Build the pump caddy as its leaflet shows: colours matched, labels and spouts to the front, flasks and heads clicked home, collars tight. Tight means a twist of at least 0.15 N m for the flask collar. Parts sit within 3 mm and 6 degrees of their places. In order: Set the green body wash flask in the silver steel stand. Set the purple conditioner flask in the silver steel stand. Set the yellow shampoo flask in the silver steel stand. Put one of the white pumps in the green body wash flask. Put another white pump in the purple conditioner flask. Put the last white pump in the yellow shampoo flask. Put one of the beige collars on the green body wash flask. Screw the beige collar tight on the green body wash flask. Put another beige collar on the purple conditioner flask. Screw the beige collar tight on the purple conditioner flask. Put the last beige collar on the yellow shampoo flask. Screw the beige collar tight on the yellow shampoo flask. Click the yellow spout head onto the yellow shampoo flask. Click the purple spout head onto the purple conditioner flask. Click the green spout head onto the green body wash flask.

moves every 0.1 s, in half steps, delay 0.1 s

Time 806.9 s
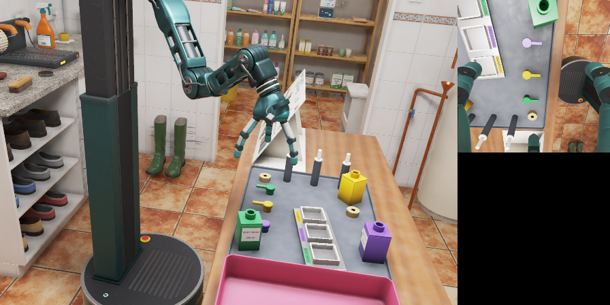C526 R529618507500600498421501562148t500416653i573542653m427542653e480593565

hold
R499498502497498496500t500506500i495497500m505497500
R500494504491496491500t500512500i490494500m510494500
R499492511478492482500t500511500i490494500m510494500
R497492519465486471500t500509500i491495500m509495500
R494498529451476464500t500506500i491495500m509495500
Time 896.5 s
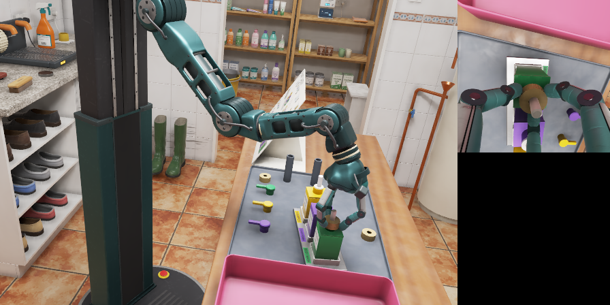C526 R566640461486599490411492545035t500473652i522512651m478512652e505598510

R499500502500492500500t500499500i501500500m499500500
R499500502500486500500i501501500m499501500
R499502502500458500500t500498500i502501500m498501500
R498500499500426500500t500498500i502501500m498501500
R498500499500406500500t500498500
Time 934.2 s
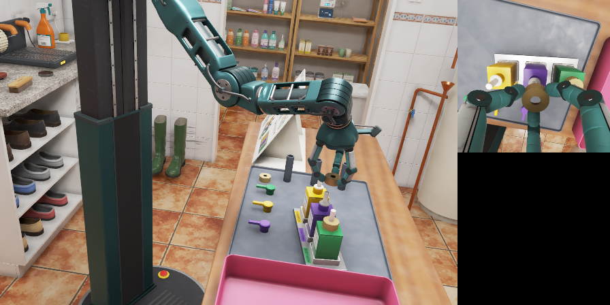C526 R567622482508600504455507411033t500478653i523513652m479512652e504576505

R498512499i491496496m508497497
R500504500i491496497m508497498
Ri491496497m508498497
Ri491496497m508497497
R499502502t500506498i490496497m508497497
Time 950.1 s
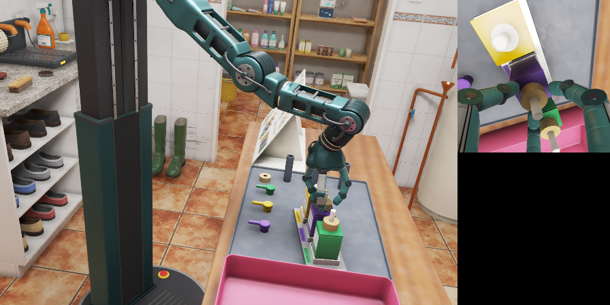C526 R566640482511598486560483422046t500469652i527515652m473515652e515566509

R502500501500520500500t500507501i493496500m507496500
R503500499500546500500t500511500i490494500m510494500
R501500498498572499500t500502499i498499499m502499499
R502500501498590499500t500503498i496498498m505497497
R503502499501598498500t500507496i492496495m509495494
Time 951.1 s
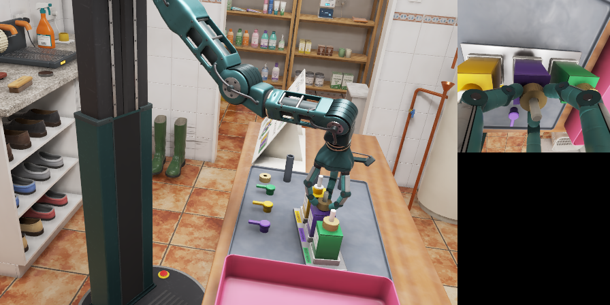C526 R567640482491598485449482416034t500474652i521512652m478513652e508576511

R500500500499602497500
R500500500499602497500
R500500500500602500500
R501500498500600500500
R501500498500594500500
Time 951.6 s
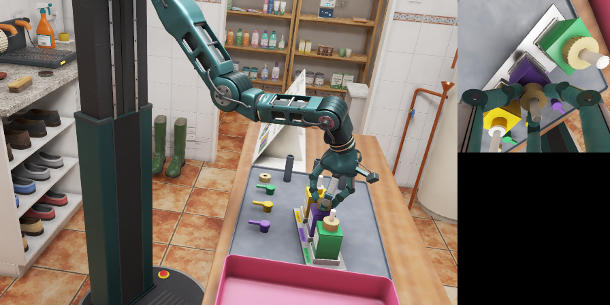C526 R567640482483599498402483489034t500474652i521512652m478513652e503582515

R502500501498562499500
R502500501
hold
hold
R502498501500498500500t500503499i495497498m505497498
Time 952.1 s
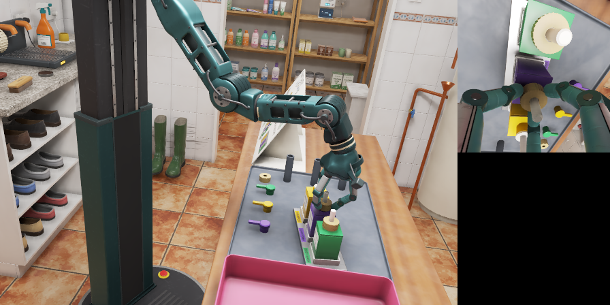C526 R567640482484599505407483533034t500475652i521512652m478513652e502583517

R502498501500496500500t500499500i499500500m501500500
R502500501500492500500i501500500m499500500
R500500500500486500500t500498500i501501500m499501500
R499500502500458500500t500498500i501501500m498501500
R499500502501426503500t500497500i502501500m498501500
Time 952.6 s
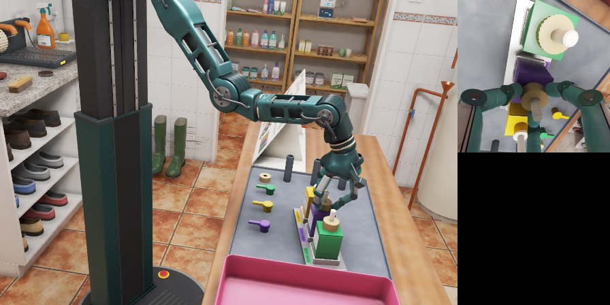C526 R567640482484599504405483525038t500473652i523514652m476514652e502583517

R499500502501406503500m498501500
R499500502500400500500i502501500m498501500
R499500502501400498500t500499500i502501500m498501500
R499500502500398500500t500499500
R499500502500398500500
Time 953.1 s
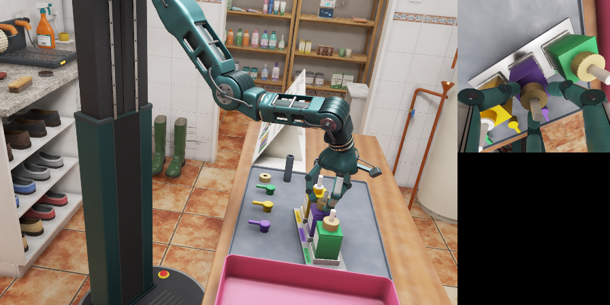C526 R567640482487598488424482438044t500470652i526515652m474515652e505579513

R499500502500398500500
R498500499502400501500t500499500
R498500499501400503500
R498498499499398502500
R499500502500398500500i501500500
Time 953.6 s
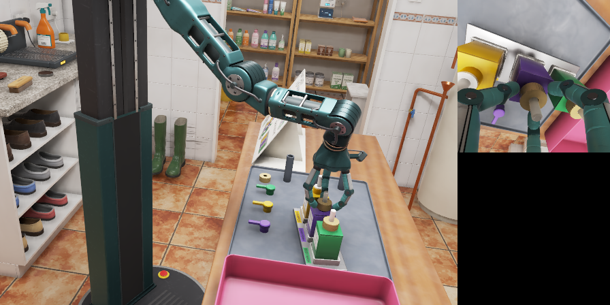C526 R567640482501598482502482402045t500469652i527515652m473515652e511572510

R498500499500398500500
R498498499500406500500
R499498502502438501500
hold
R500500500499496502500
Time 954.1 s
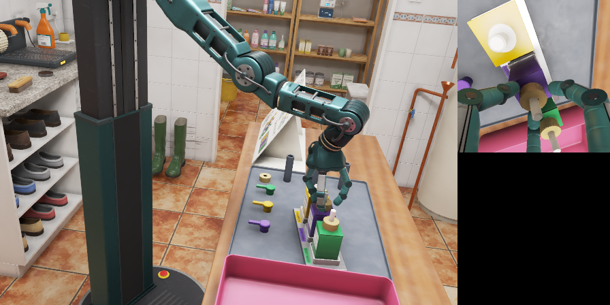C526 R567640482511598487560483422046t500469652i527516652m473515652e515566509

hold
hold
R500500500500508500500t500502500i498499500m502499500
R502500501500520500500t500507500i493496500m507496500
R502500501500548500500t500511500i490494500m510494500
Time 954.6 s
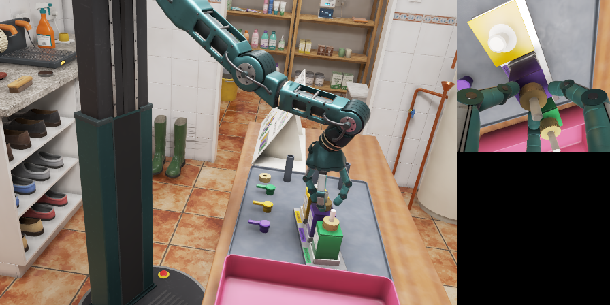C526 R567640482510598486558482420044t500470652i526515652m474515652e515566509

R502500501501574498500t500511500i491495500m509495500
R502500501501590498500t500500499i498499499m503498498
R503502499500598500500t500503497i495497496m508496495
R503502499500602500500t500506496i491495494m511494493
R503502499501602498500m510494495
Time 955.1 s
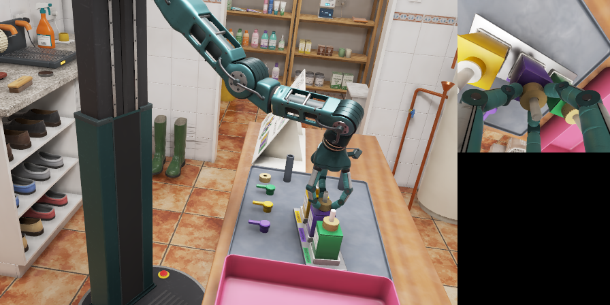C526 R567640482498598482491482402034t500474652i521512652m478513652e511571509

R503500499499600497500i492496497
R502500501498602499500i493496497
R502500501500602500500m509494496
R501500498501602498500
R501500498500602500500
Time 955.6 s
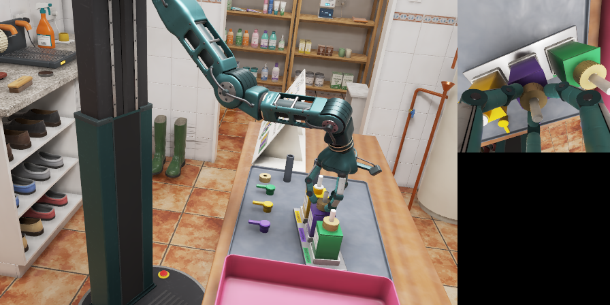C526 R567640482485598491417483447034t500475652i521512652m478513652e505579513

R501500498498602499500
R501500498498600499500
R501500498500594500500
R502500501500562500500
R502500501
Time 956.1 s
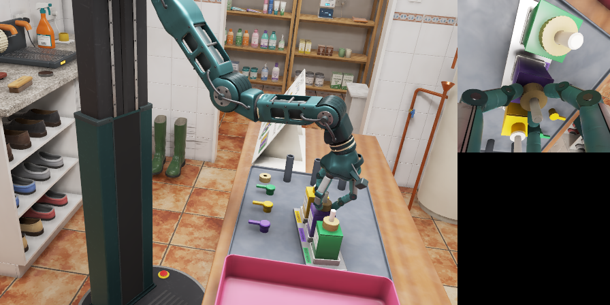C526 R567640482483598505406483528034t500475652i521512652m478513652e503583517

hold
hold
R502498501500498500500t500503499i496498498m505497498
R502498501500496500500t500501500i499500500m500500501
R500500500500494500500t500499500i501500500m499501500
R500500500500486500500t500498500i501501500m499501500
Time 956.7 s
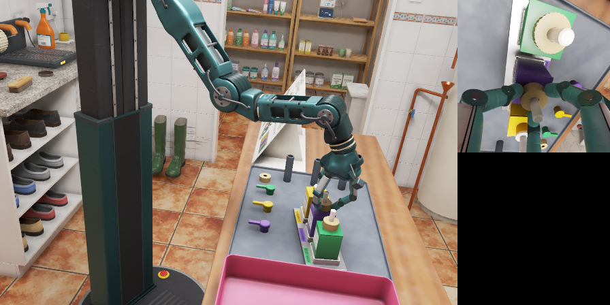C526 R567640482484599505407483532035t500474652i522513652m478513652e502583517

R499500502500456500500t500497500i502501500m498501500
R501500503500426500500t500497500m498501500
R499500502499408502500t500499500
R499500502499402502500t500499500i502501500m498501500
R499500502502398501500t500499500i502501500m498501500
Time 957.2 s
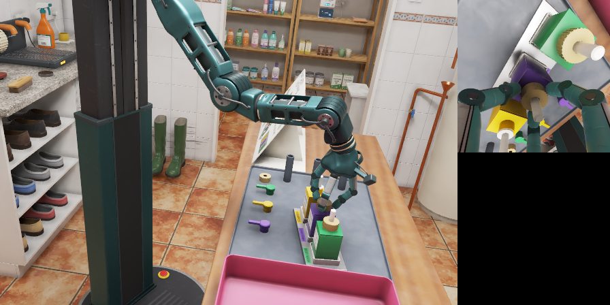C526 R567640482483598497402483487041t500471652i525514652m475514653e503582516

R499500502502398501500t500498501i502501500
R497500501500398500500
R497500501500398500500
R500500500502398501500
R500500500502398501500
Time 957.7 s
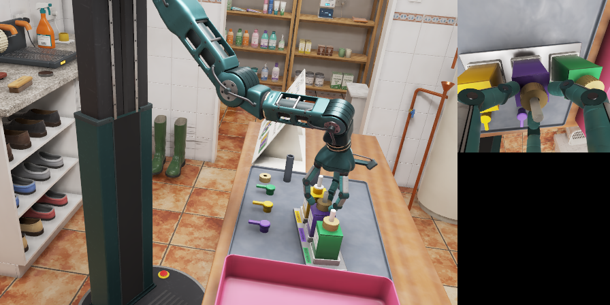C526 R567640482493598483459482411045t500469653i527515652m473515653e508575511

R500498500500400500500
R497500501500398500500
R498498499500398500500
R497498501499404502500
R497498501499440502500
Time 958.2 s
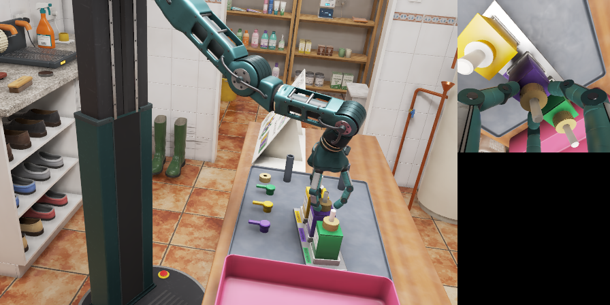C526 R567640482507598484537482409045t500469653i527515652m473515653e513568509

R499500502500476500500
hold
hold
R501500498500510500500t500503500i498499500m503498500
R503500499500520500500t500509500i493496500m508496500
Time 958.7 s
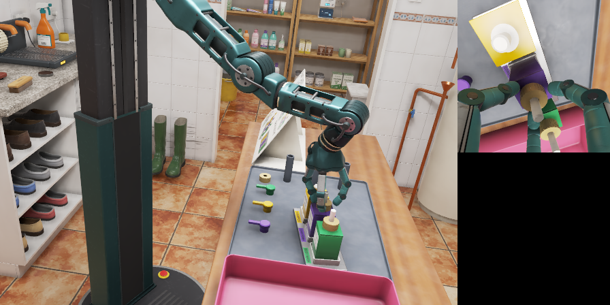C526 R567640482511598486561482423045t500469653i527515652m473515653e515567509

R502500501500546500500t500512500i490494500m510494500
R502500501500572500500t500502499i498499499m503498499
R503500499500592500500t500507496i492495496m510494495
R503502499501600498500t500515492i483490490m520489488
R503502499501602498500t500521490i476486486m526485484
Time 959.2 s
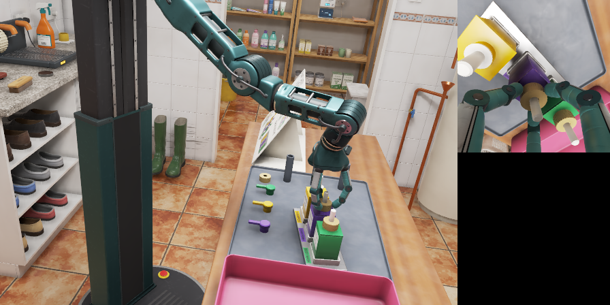C526 R567640482501598482509482402034t500474652i522513652m478513653e511571510

R503500499501600498500
R503498499500600500500
R503498499500602500500
R503500499498602499500
R501500498498602499500
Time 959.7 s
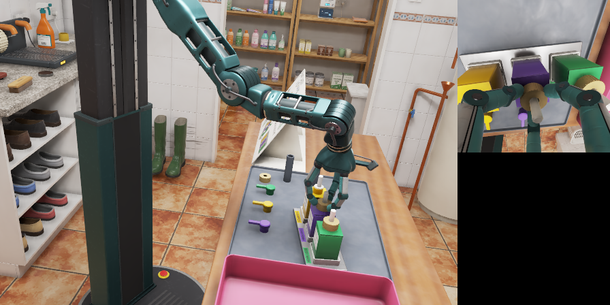C526 R567641482488598487435482426032t500476652i521512651m479512652e506577512

R501498498498602499500
R501498498500602500500t500513494i484491492m518489490
R501500498500602500500t500515494i482490491m520488489
R501498498498596499500t500517492i480488488m522487487
R500500500498562499500t500518492i477487487m525485485
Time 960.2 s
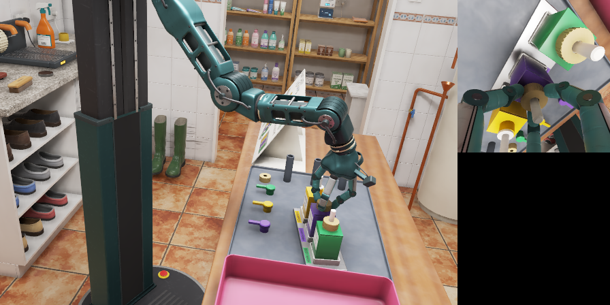C526 R567641482482598501402482506032t500476651i521512651m478513652e503582516

R500500500500526500500
hold
hold
R499500502500504500500t500513494i482490490m520488489
R499500502500506500500t500504498i494496497m507496497
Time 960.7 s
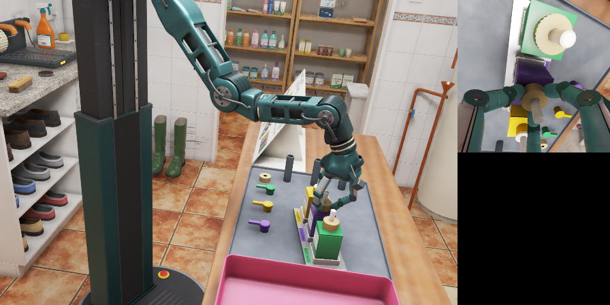C526 R567641482484599506407483532032t500477651i521512651m478512652e503583517

Rt500499500i501500500m499500500
Rt500499500m499501500
Rt500499500i501501500m498501500
Rt500498500i501501500m498501500
R500498500
R500490500500494500500t500494500i504503500m495503500
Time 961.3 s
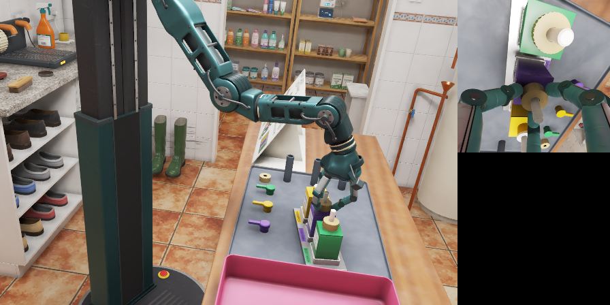C526 R567641482484599506407483534038t500473651i524514652m476514652e503583517

R499476502498488499500
R497458505496482494500t500495501
R494444512495480488500i502501501
R487442525489476474500
R480450539482472460500
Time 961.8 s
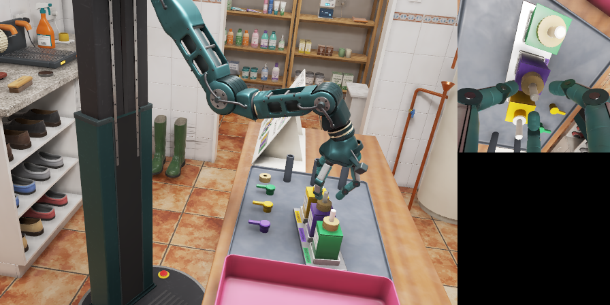C526 R567631483490600501403490522049t500467652i528516652m471517652e500586518

R471462557475466447500
R466472568471460443500
R462482579468454443500
R461488586465450446500
R460498592465446453500
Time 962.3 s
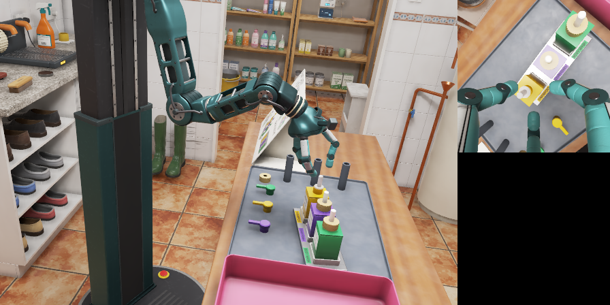C526 R560622499539590482408537484050t500467652i529517653m471517652e472602534

R460506596466444465500
R458512604470442480500
R457520611474440498500
R460530614478436520500
R462540611483436538500
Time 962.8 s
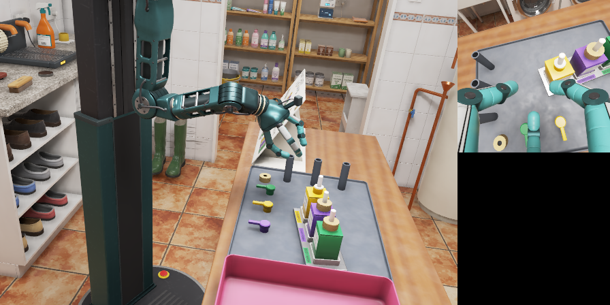C526 R549625529562578489441537428050t500467652i529517653m471517652e445604549

R465548604487438552500
R469556596490440560500
R473568587490444564500
R474580581490450564500
R479584563493462553500
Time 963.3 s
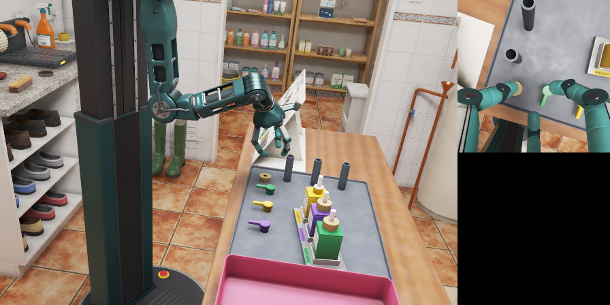C526 R541639552524597501471508405050t500467652i529517653m471517652e457605544

R487580543495474536500
R492564521498486521500
R495542509
R497522501501498503500
R498510499500500500500
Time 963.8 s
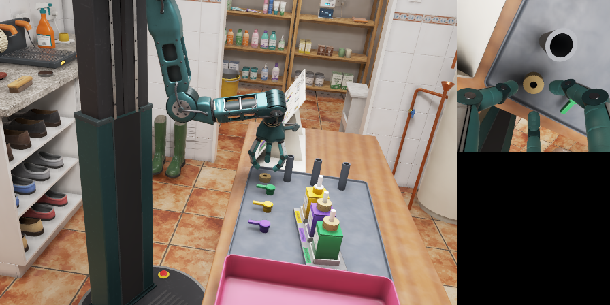C526 R538656560500600500486500401050t500467652i529517653m471517652e469603545

hold
hold
R502512501
R502526501
R502538501
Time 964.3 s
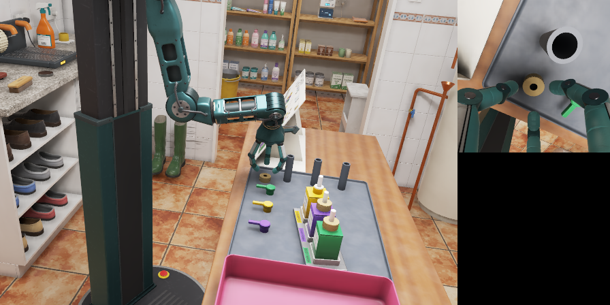C526 R538658560500600500486500401050t500467652i529517653m471517652e469603545

R502540501
R502534501
R500524500
R500512500
hold
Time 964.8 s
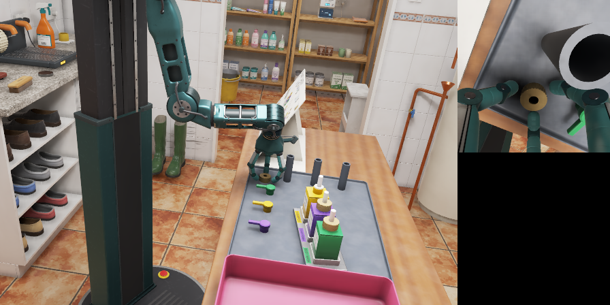C526 R538666560500600500486500401050t500467652i529517653m471517652e470603545

hold
Rt500503500i497498500m502499500
Rt500505500i495497500m504498500
Rt500505500
Rt500505500i495497500m504498500
Rt500505500i495497500m504498500
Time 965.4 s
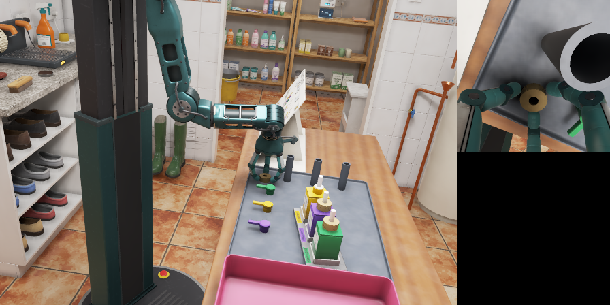C526 R538666560500600500486500401041t500472652i524514653m474515652e470603545

Rt500505500i495497500m504498500
Rt500502500i498499500m504498500
Rt500503499i496498498m503498499
Rt500506498i491495496m507496497
Rt500509496i487493494m511493495
R500498500
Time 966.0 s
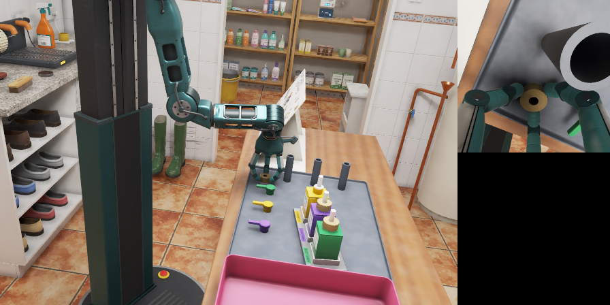C526 R538666560500600500486500401034t500475653i521512653m477513653e470603545

R500488500i489494495
R501472498
R505446489500502500500
R513424475500504500500
R526410448500508500500
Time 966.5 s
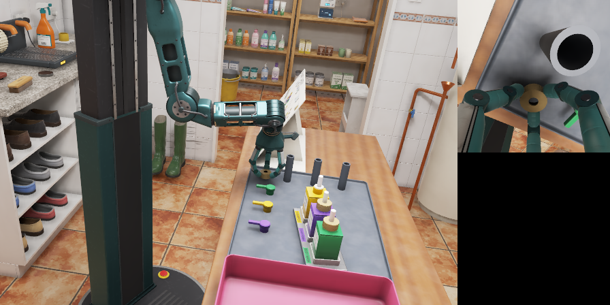C526 R538661559500600500486500401033t500476652i520512652m477513652e470603544

R538408425500510500500
R549414408499514502500
R553424399499514502500
R557434392499516502500
R558442390499516502500
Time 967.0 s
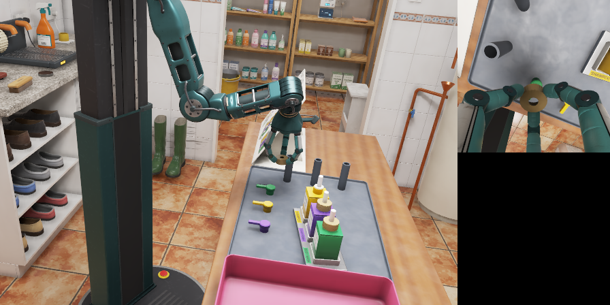C526 R548638540501600500476500403033t500476652i520512652m477513652e482599538

R559448389500516500500
R559456389500516500500
R553468397498516499500
R543480414498512499500
R530494441498508499500
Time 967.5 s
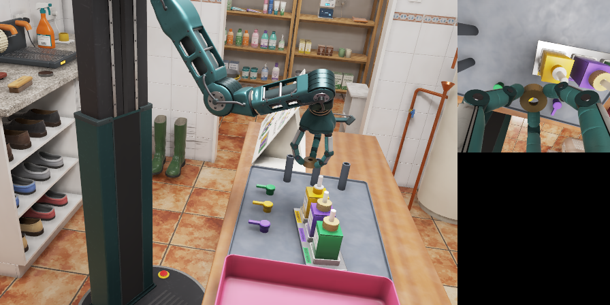C526 R564626509500600500461500408033t500476652i520512652m477513652e501586520

R519504467498506499500
R508506488
R502502496
hold
hold
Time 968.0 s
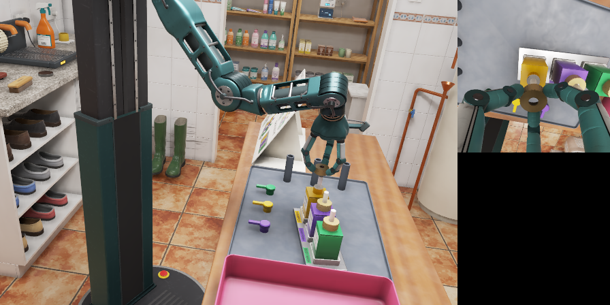C526 R567626503500600500458500409033t500476652i520512652m477513652e503583518

R502506501
R504510502500494500500
R504514502500472500500
R502516501500452500500
R501518503500458500500m511493495
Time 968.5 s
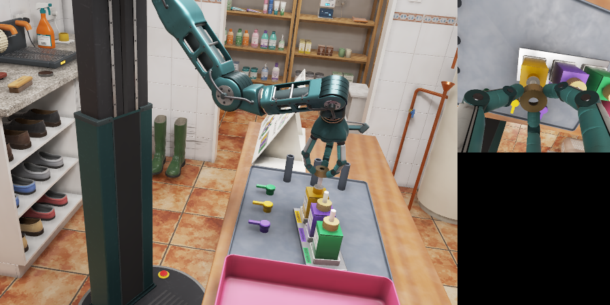C526 R568628503500600500465500406033t500476652i520512652m477513652e504582518

R499520502500474500500
R500518500500482500500
R500516500500480500500
R500520500500478500500
R500526500500476500500
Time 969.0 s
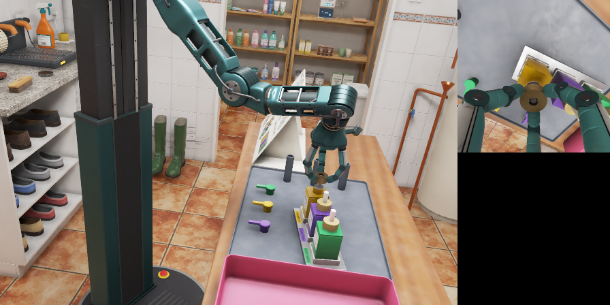C526 R568633503500600500492500400033t500476652i520512652m477513652e508579516

R500526500500476500500
R500522500500476500500
R500516500500482500500
R500510500
R500504500500522500500
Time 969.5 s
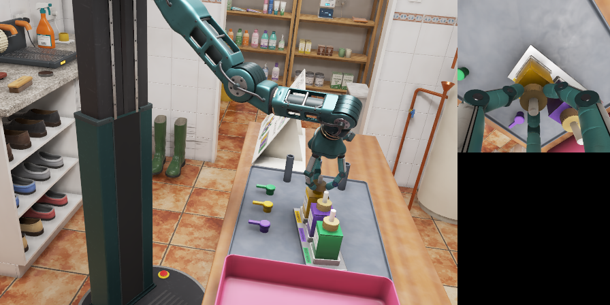C526 R568639503500600500513500401033t500476652i520512652m477513652e511575516

R501502498500552500500
R501502498500576500500
R500502500500588500500
R500500500500592500500i490495496m511492495
R500500500500594500500
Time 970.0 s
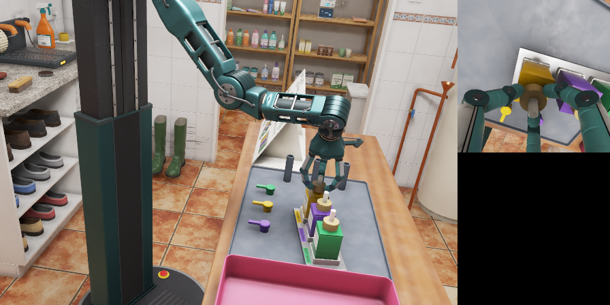C526 R568639503500600500466499406033t500476652i520512652m477513652e504583518

R500502500500594500500
R500502500498594499500
R500502500498592499500i490495496m511492495
R500502500499594497500i490495496m511492495
R500502500500594500500i490495496m511492495
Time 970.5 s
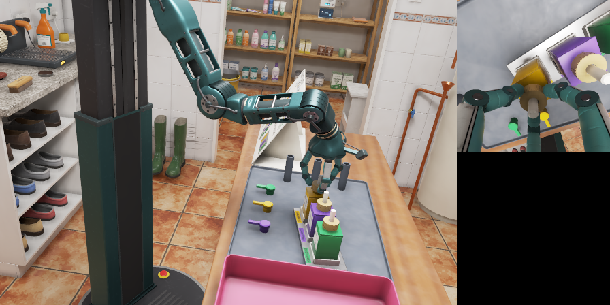C526 R567639503499600500405499470033t500476652i520512652m477513652e492593527

R500500500500588500500i490495496m511492495
R502500501500556500500i490495496m511492495
Ri490495496m511492495
Ri489495495m511492494
Rm511492494
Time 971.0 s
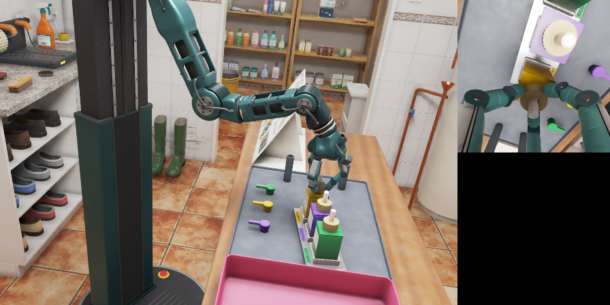C526 R567639503500600500402500520033t500476652i521512653m477513652e490595530

Rt500505498i492496497m508494496
R502500501500498500500t500502499i497499499m503498499
R502500501500496500500t500499500i501500500m500500501
R500500500500492500500t500499500m499501500
R500502500502486501500t500498500i501501500m498501500
R500502500504458502500t500497500i501501500m498501500
